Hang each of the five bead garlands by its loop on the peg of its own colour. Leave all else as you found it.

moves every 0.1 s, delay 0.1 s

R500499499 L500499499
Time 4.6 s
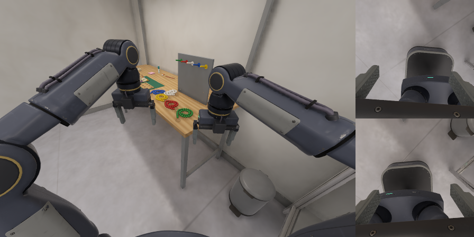C536 R532584324500600500600500494110e574540260 L463572339500600500600500494110e433541272

B501501499
R500500499 B503505497
B506510493
B509515489
B511519487
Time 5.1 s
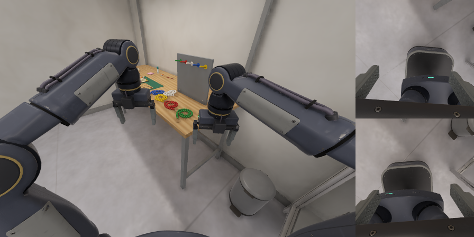C536 R531584324500600500600500494110e575540260 L463572339500600500600500494110e433541272

B515523483
B518528480
B520532477
B522536474
B525539471
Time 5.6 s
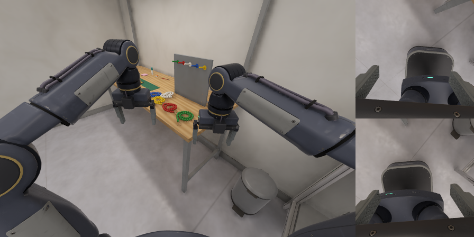C536 R531584324500600500600500494110e574540260 L463572339500600500600500494110e433541273

B528543469
B530547467
B532550464
B533551462
B535554461
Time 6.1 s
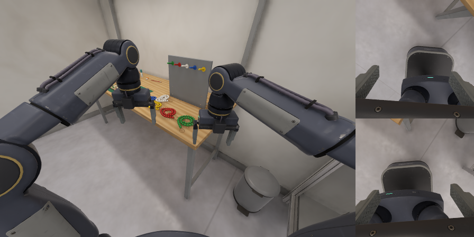C536 R532584324500600500600500494110e574540260 L463572339500600500600500495110e433541273

B537557459
B538558457
B539560456
B539560456
B539560456
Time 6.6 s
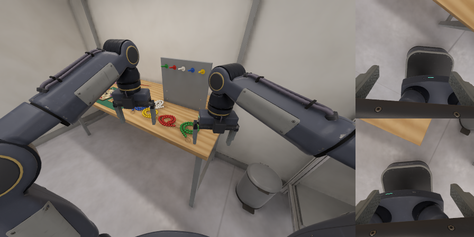C536 R531584324500600500600500494110e574540260 L463572339500600500600500494110e433541273

B540562455
B541562455
B540560456
B539560456
B538559457
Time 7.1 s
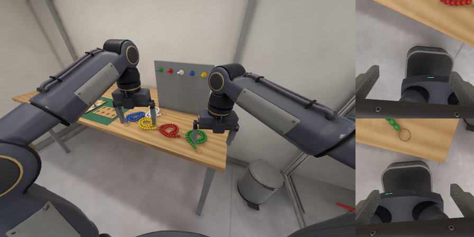C536 R531584324500600500600500494110e577540259 L463572339500600500600500494110e436541269

B537556460
B536555460
B535554461
B532550464
B531548465
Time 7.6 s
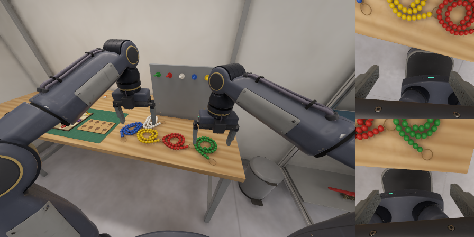C536 R532584324500600500600500494110e577540259 L463572339500600500600500494110e435541270

B528544468
B526541470
B524538472
B521533476
B519530479
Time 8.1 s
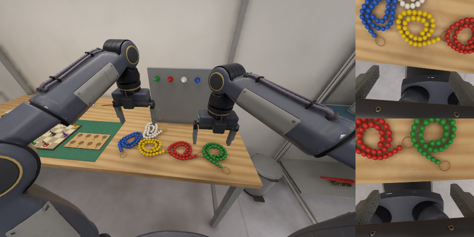C536 R532584324500600500600500494110e576540259 L463572339500600500600500494110e435541270

B516525483
B513521485
B510516488
B507512491
B504507495
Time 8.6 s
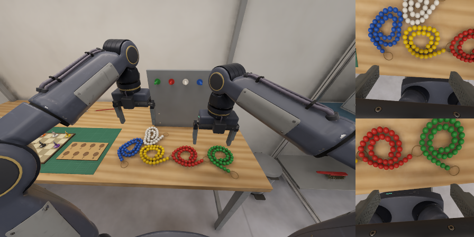C536 R532584324500600500600500494110e575540260 L463572339500600500600500494110e434541272

hold
hold
hold
R500498499 L500498499
R500493499e500493501 L500493499e500493501
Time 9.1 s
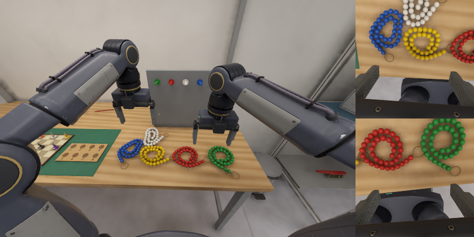C536 R532583324500600500600500494110e574540260 L463572339500600500600500494110e433541272

R500487499e500486500 L500486499e500486500
R500482499e500481500 L500481499e500481500
R500477499e499480501 L500478499e501480501
R500472499e499479502 L500473499e502479503
R500475499e499479501 L500474499e501479502
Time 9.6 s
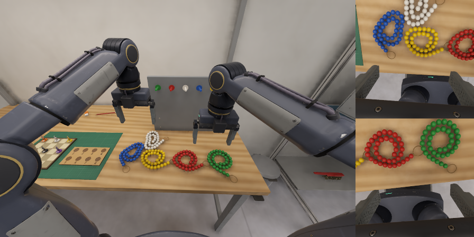C536 R532583324500600500600500494110e574540260 L463571339500600500600500494110e433541273

R500480499e500480500 L500479499e500480501
R500480499e500480500 L500480499e500480500
R500478499e500480501 L500479499e500480500
R500480499e500480500 L500480499e500480500
R500481499e500480500 L500480499e500480500
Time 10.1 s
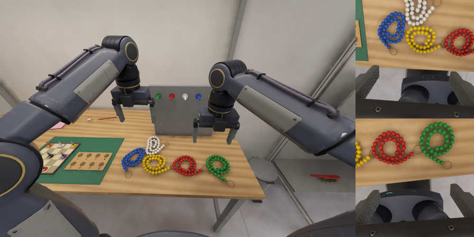C536 R531582324500600500600500494110e574541260 L463570339500600500600500494110e433542273

R500479499e500479500 L500479499e500479500
R500477499e500479500 L500478499e500479501
R500479499e500480500 L500479499e500480500
R500480499e500480500 L500480499e500480500
R500480499e500480500 L500479499e500480500
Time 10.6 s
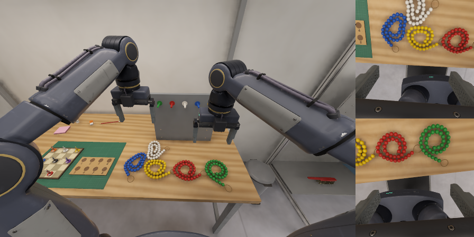C536 R531582324500600500600500494110e574541260 L463570339500600500600500494110e433542273

R500479499e500480500 L500479499e500479500
R500480499e500480500 L500480499e500479500
R500483499e500479500 L501483498e499479499
R500488498e501482499 L500488498e498482498
R500493498e501491499 L500494499e499490499
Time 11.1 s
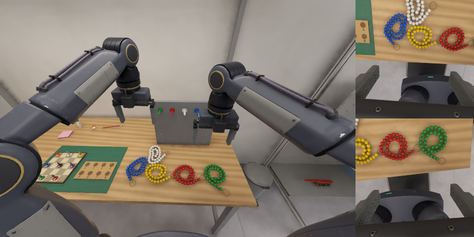C536 R531583324500600500600500494110e574540260 L463571339500600500600500494110e433541273

hold
L500499499
hold
R500499499
R501499499 L501499499500500500460
R513495498 L505510502501499500460
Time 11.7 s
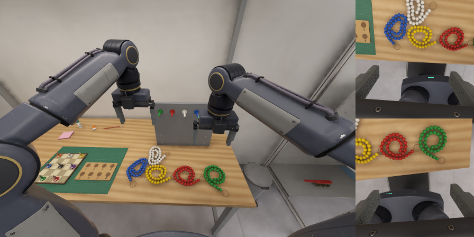C536 R531584324500600500600500494110e574540260 L463572339500600500600500494110e433541272

R530488497 L512526507501498500460
R546489496 L517539511502496499500
R556495496 L519549514503495499460
R560500495 L517552515503494499460
R560503495 L516552516503494499460
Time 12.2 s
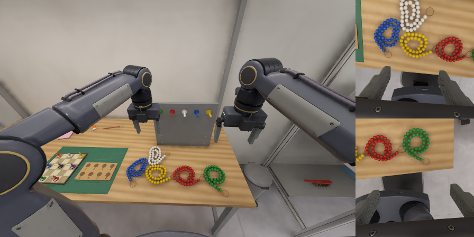C536 R553580323499600500600501494110e579540253 L471591345500600503600500501067e433541274

R560505495 L516553517504493498460
R559505495 L516553518505493498468
R554504495 L515554519505493499500
R545504496 L514553520504493499500
R528502498 L513552522504493499500
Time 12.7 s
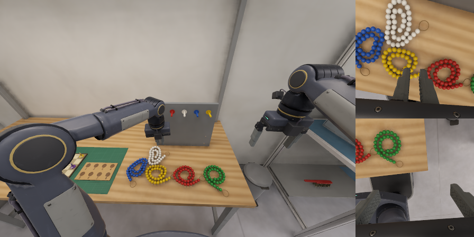C536 R582583321499600500600501494110e582541245 L478618354501600509599497512013e438543283

R510500499 L512551524504494499500
L510550527504494499500
L508549530504494500500
L507542529503495500500
L505534527503497500500
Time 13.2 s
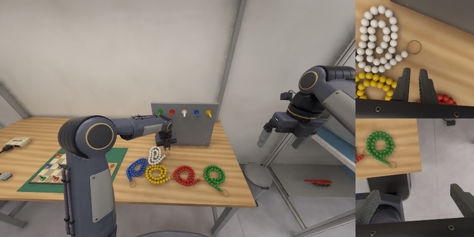C536 R589584320500600500600500494110e582541244 L485646368501599515597496524013e448551300

L502519518
L500507508
L499500501
hold
hold
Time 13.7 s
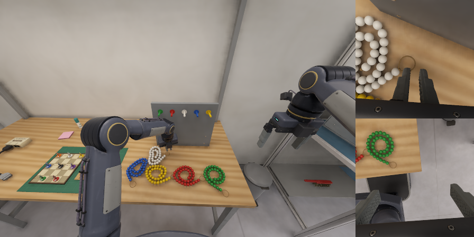C536 R589584320500600500600500494110e582541244 L486656376500598517596495526013e452557308

hold
L499499499
R498498498 L498498499500499499500
hold
L499499499500500500500
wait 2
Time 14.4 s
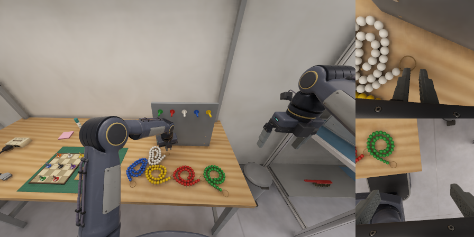C536 R589583320500600500600500494110e582541244 L486656376501598517596495527013e452557308

L500513501494501500500
L501527502489502501500
L501528502488501501500
L500518501491500500500
L499511499495500500500
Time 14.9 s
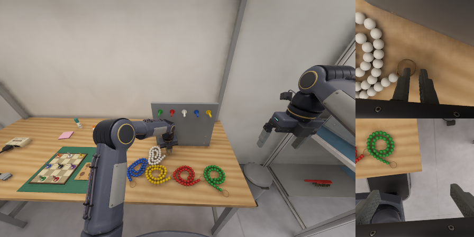C536 R589583320500600500600500494110e582541244 L486664377500600507597499526013e454565316

L499507499
L500503499
hold
hold
L500499499500500499486
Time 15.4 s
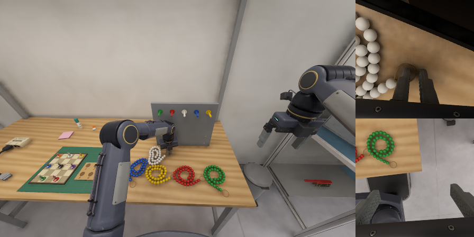C536 R589583320500600500600500494110e582541244 L486669377499600500597501526013e454568318

hold
L499499499500500500500
hold
hold
hold
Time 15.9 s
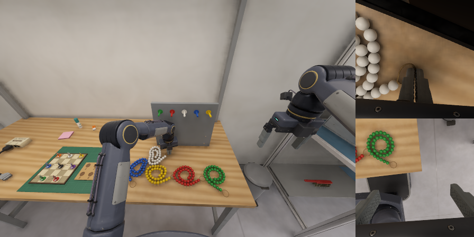C536 R589583320500600500600500494110e582541244 L486669377500600500597500526002e454568318

hold
hold
L500487485501499499500
L500475470501496499500
L501465461501491497500
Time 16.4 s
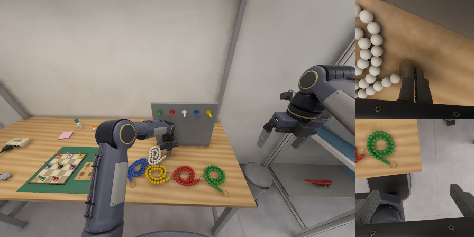C536 R589583320500600500600500494110e582541243 L486665373501600501596499527002e453566316

L502462459501486496500
L503460460501483495500
L505459462502481495500
L506458465503480495500
L509456468503479494500
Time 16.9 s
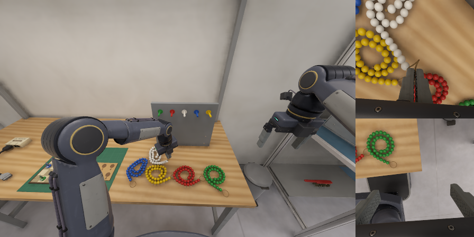C536 R589583320500600500600500494110e582541244 L489644352508599506584490554002e446548295

L511455473504478494500
L513454478504478495500
L515453484504478496500
L517451491505478496500
L519452502506479497500
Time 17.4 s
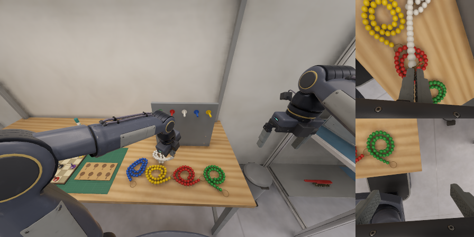C536 R589583320500600500600500494110e582541244 L496619340512597519553477581002e440540273

L520454513506479497500
L521459525506480497500
L518464534506481498500
L514471541506482499500
L510478544505485499500
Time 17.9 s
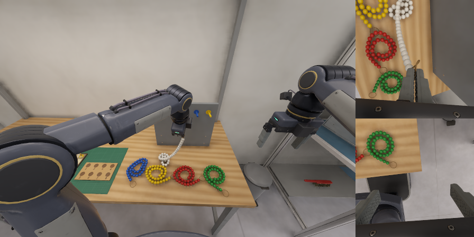C536 R589583320500600500600500494110e582541244 L506596353507594533518466592002e448539274

L506484542504488499500
L503489536504491500500
L501494521
hold
hold
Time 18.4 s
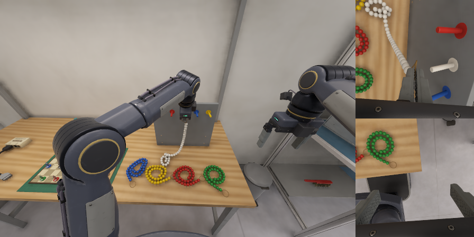C536 R589583320500600500600500494110e581541244 L509590370501592539503461592002e461543285

L498499499
hold
L499499499
hold
hold
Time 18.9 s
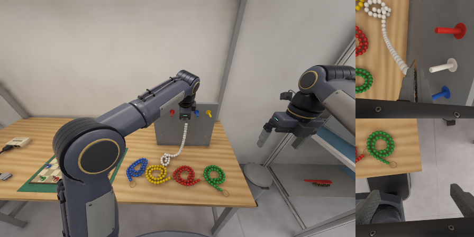C536 R589583320500600500600500494110e582541244 L509590371501592539503461592002e461543285

hold
hold
hold
hold
hold
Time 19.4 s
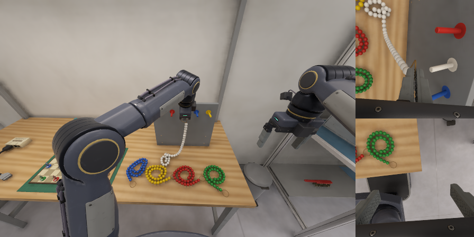C536 R589583320500600500600500494110e582541244 L509590370501592539503461592002e461543285

L499499508
L500499517
L500500519
L500500517
L499497515
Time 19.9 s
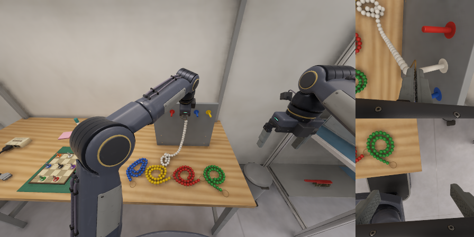C536 R589583320500600500600500494110e582541244 L509590377501592539503461592002e464546290

L499496516
L499497519
L499500520
L499500513
hold
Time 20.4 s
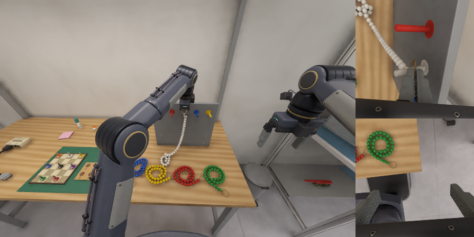C536 R589583320500600500600500494110e582541244 L509589388501592539503461592002e469552298

L499499499
hold
hold
hold
hold
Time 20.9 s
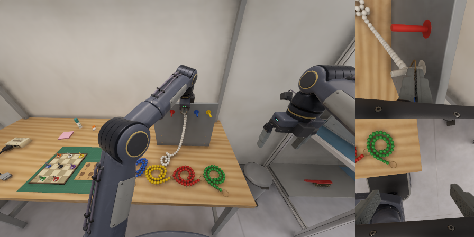C536 R589583320500600500600500494110e582541244 L509589388501592539503461592002e469553299

hold
hold
hold
hold
hold
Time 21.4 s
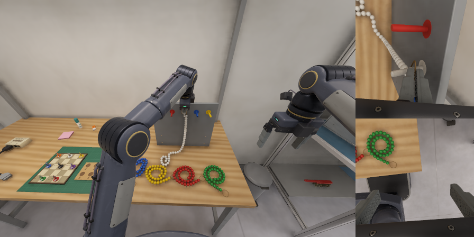C536 R589583320500600500600500494110e582541244 L509589388501592539503461592002e469553299

hold
hold
hold
hold
hold
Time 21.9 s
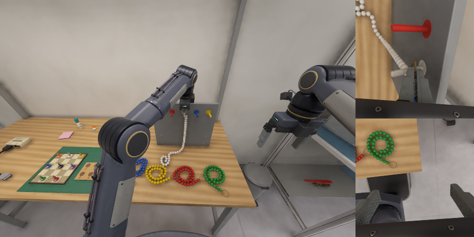C536 R589583320500600500600500494110e582541244 L509589388501592539503461592002e469553299

hold
hold
hold
L499499499500500499512
hold
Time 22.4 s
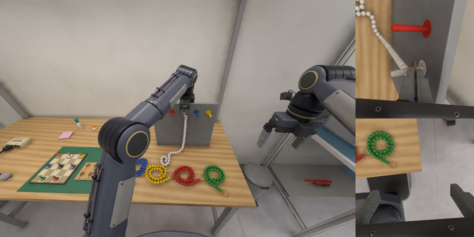C536 R589583320500600500600500494110e582541244 L509589388501592539503461592002e469553299

hold
hold
hold
hold
hold
